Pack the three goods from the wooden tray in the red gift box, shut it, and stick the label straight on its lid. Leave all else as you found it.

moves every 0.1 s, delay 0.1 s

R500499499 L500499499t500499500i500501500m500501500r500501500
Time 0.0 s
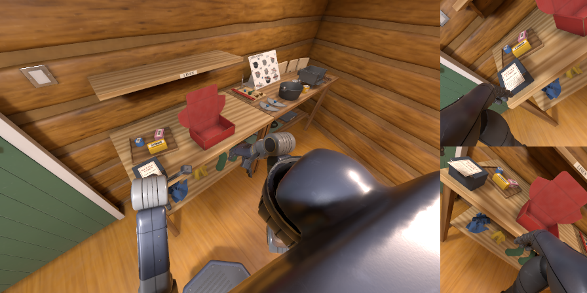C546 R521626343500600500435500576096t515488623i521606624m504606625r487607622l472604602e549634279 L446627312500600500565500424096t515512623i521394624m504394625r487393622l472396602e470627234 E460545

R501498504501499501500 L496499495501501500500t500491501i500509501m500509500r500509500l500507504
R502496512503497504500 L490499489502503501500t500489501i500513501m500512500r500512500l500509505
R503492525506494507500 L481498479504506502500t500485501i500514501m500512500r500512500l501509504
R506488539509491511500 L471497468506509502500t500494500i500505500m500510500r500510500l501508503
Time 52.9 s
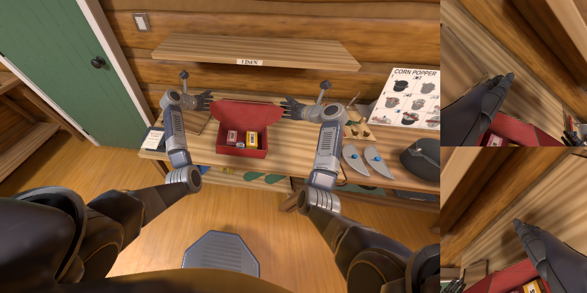C553 R562609386409527533542547578029t556604574i527642599m504653602r482645598l460623585e573615280 L499609395596526506518453414029t555396575i527357597m504347602r483355598l460378585e471612297 E508553

R488499502497491500500i500503496 L511499499498508501500
R488499500498492500500 L511499497498508501500
R489500497499495500500 L509500495498505500500
R491500495 L507500493499502500500
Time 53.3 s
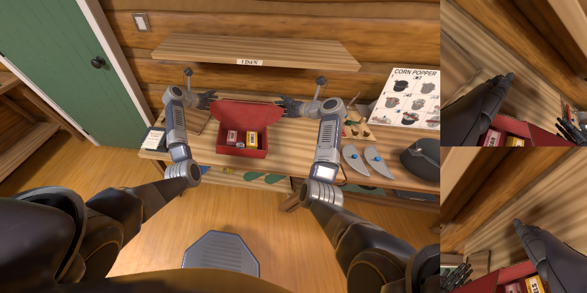C553 R558609387406527522533550580028t556604574i526640601m504653602r482645598l460623585e574611284 L503609394596527495510451414029t555396575i527357597m504347602r483355598l460378585e470608300 E508553

R492500493 L505500491
R492501491 L504501489l500499500
R491502489 L506503487l500499500
R488503488500501500500 L508504484500499500500l500501501
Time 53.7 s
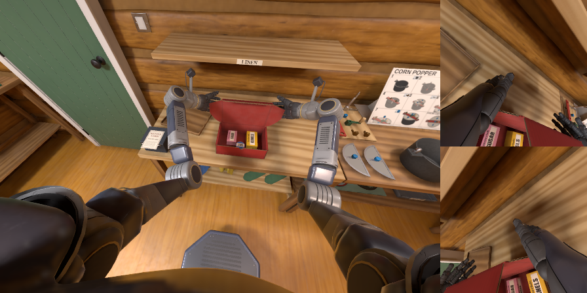C553 R555609384406528520532550581028t556604574i526640601m504653602r482645598l460624584e573613282 L505609392596528494509450414029t555396575i527357597m504347602r483355598l460376584e471610299 E508553

R485505487500502501500l500498502 L511504483500498499500l500501501
R482506489500505501500 L514504484500495499500
R480506491499508501500l500498502 L514505487499491499500l501501501
R478506495499512502500l500499502 L515505491499487499500
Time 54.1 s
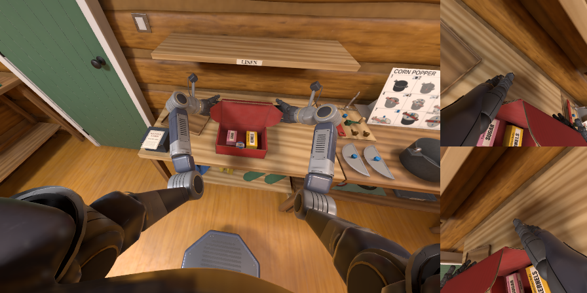C553 R552610380408529525537549579028t556604574i526640601m504653602r482645598l460623585e570618277 L508611386596528498513451414029t555396575i527357597m504347602r483355598l460376584e473615292 E508553

R481503500500517502500l500501500 L515503495500483499500l500501501
R482502502501520502500 L516502497500480499500
R484501504501521501500l500499500 L515501500500479498500
R486500506500520501500l501498502 L514500502500480498500
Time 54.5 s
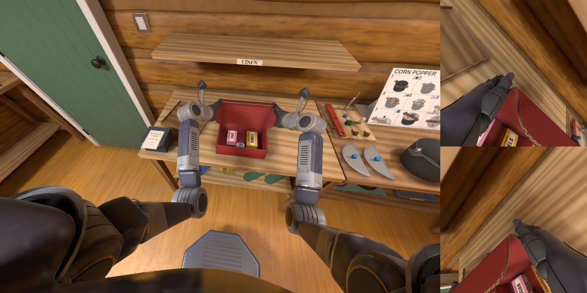C553 R544612380416528546554550568028t556604574i526640601m504653602r482645598l460623585e563624270 L514612385594528521533450420029t555396575i527357597m504347602r483355598l460378585e477620281 E508553

R487499507500518501500l500499501 L515500502500482499500t501500500
R489499506501513501500t500499501l500500499 L513500502500487500500
R491499503501508500500t500499502l500501499 L511500500500492500500
R492499501 Lt501502502
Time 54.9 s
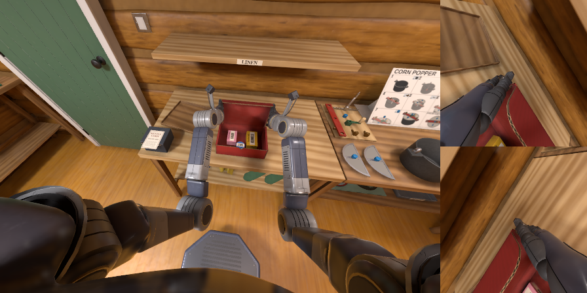C553 R542612384430526567569551552027t555605573i526640601m504653602r482645598l460622586e558626267 L517612387585526545552449431029t557395573i527357597m504347602r483355598l460377585e481621275 E508553

Rt501498503 Lt500502503
Lt499502503
Rt501498504 Lt500502504
Rt500498504 L508499497501501501500t499502504
